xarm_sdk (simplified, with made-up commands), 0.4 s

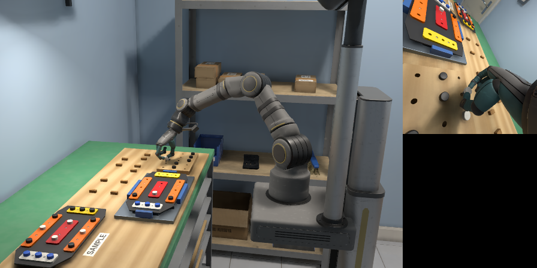R 524 -161 46, 0 0 -100, 71 70 0, 4, tips 15 26 90, 15 50 92, 5 36 57. Base. Camera 155 1283 608, 15 -94 -30, -99 -16 1
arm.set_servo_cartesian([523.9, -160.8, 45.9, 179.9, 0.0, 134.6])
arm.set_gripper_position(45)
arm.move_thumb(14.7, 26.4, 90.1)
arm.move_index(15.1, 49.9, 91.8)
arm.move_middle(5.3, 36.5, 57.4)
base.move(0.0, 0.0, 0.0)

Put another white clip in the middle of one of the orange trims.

arm.set_servo_cartesian([530.8, -68.4, 73.0, 179.9, 0.1, 134.6])
arm.set_gripper_position(0)
arm.move_thumb(15.6, 34.0, 86.9)
arm.move_index(16.4, 42.9, 88.2)
arm.move_middle(5.3, 36.5, 53.7)
base.move(0.0, -0.2, 0.0)
